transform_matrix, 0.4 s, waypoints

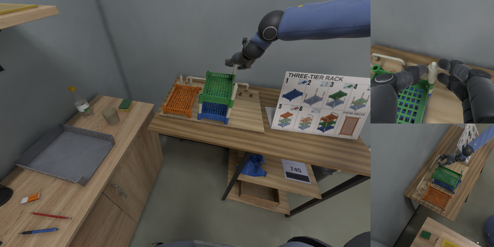R 949 -335 243, 79 -10 -61, -12 -99 1, 20, tips 0 -22 176, 15 20 178, -15 21 178. Base. Camera 137 -11 629, 69 -3 -72, -5 -100 0
matrix: 0.608 -0.116 0.785 0.949 -0.063 -0.993 -0.097 -0.335 0.791 0.009 -0.612 0.243; gripper: 0.020; thumb: 0.000 -0.022 0.176; index: 0.015 0.020 0.178; middle: -0.015 0.021 0.178
base: 0.000 0.000 0.000

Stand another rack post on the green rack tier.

matrix: 0.610 -0.114 0.784 0.949 -0.061 -0.993 -0.097 -0.335 0.790 0.011 -0.613 0.243; gripper: 0.030; thumb: 0.000 -0.027 0.176; index: 0.015 0.026 0.178; middle: -0.015 0.026 0.178
